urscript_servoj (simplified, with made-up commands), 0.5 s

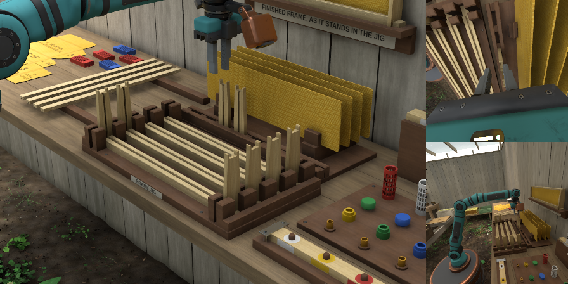R joints 15 18 73 0 89 90, 811 -199 1005, 0 0 -100, 97 -25 0, 26. Base. Camera -499 -1037 1550, 76 50 -43, 54 -84 -2
servoj([0.2593, 0.3090, 1.2702, 0.0014, 1.5618, 1.5646])
rq_move(195)
set_base([0.000, 0.000, 0.0000])

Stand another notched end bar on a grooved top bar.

servoj([0.2692, 0.3255, 1.2736, 0.0034, 1.5356, 1.5952])
set_base([0.000, 0.000, -0.0001])
